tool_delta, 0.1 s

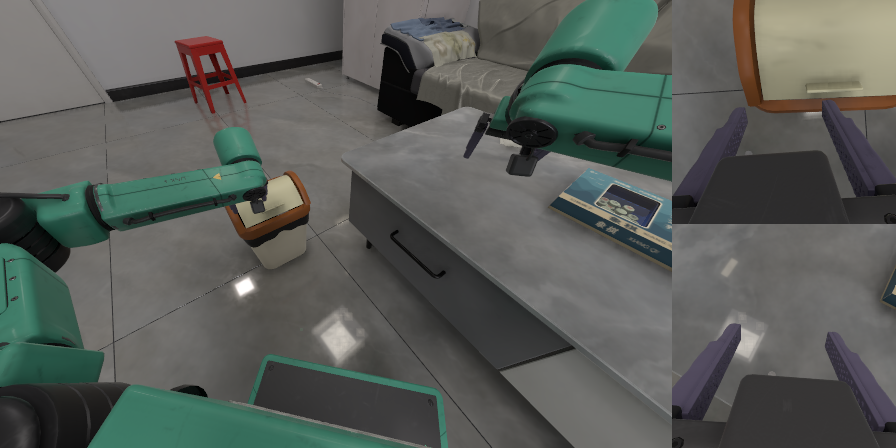R 302 238 376, 29 81 51, 87 0 -50, 80. L -236 421 446, -26 90 36, 81 -1 59, 71. Camera 825, 0 75 66, 100 0 0

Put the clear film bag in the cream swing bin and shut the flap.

R500500500 L492500466501498501509
